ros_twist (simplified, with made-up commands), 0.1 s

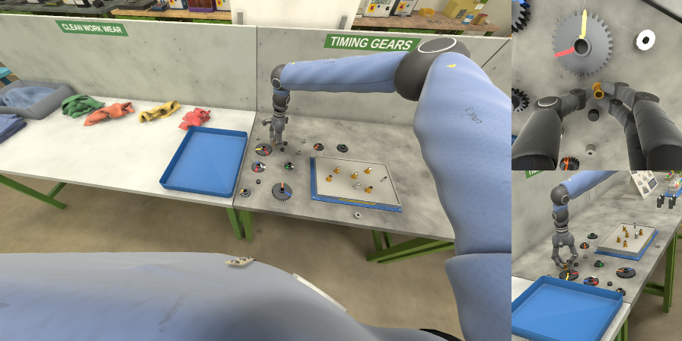R 816 167 22, 0 0 -100, 86 51 0, 8, tips 0 -16 176, 15 16 178, -15 12 178. Base. Camera 127 24 707, 54 21 -81, 35 -93 0

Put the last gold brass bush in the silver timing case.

twist: {linear: {x: 0.000, y: 0.000, z: 0.000}, angular: {x: 0.00, y: 0.00, z: 0.00}}
gripper: {position: 0.000}
thumb: {thumb_x: 0.000, thumb_y: 0.000, thumb_z: 0.000}
index: {index_x: 0.000, index_y: 0.009, index_z: -0.003}
middle: {middle_x: 0.000, middle_y: 0.000, middle_z: 0.000}
cmd_vel: {linear: {x: 0.000, y: 0.000}, angular: {z: 0.00}}
